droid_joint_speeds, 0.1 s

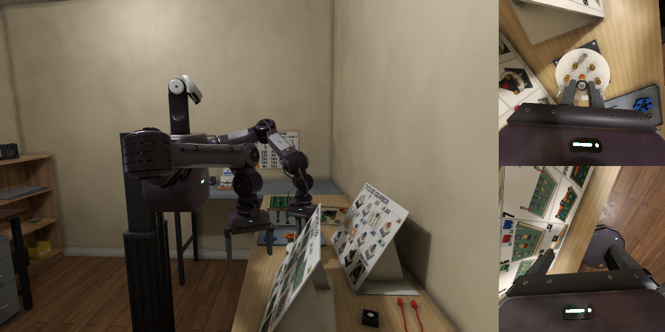R joints 137 71 -133 137 -82 11 -143, 334 -281 164, 0 0 -100, -92 -40 0, 110. L joints 108 10 -120 86 -61 20 -133, 506 14 104, 0 -5 -100, -86 50 -3, 23. Torso joints 691. Base. Camera 430 -1085 545, -11 98 -15, 99 11 -3

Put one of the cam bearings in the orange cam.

[0.01, 0.02, -0.01, 0.00, -0.01, -0.01, -0.02, 0.00, -0.21, 0.12, -0.05, -0.01, 0.25, -0.14, -0.08, 1.00, 0.000, 0.000, 0.000, 0.00]
